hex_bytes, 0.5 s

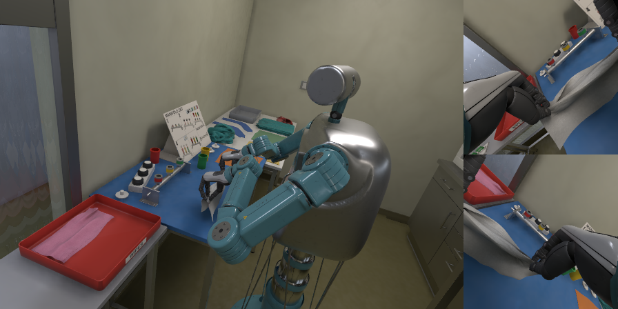R 66 576 1046, -17 98 5, -94 -17 30, 0, tips 16 30 124, 21 45 124, 3 44 124. L 8 577 859, -16 99 5, 94 17 -30, 0, tips 15 -31 124, 21 -45 124, 3 -45 124. Base. Camera 724, 7 41 91, 98 -17 0

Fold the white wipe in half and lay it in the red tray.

800800800800800800FFF800800800800800800800800800800800800800800800FFF800800800800800800800800800840AE8807
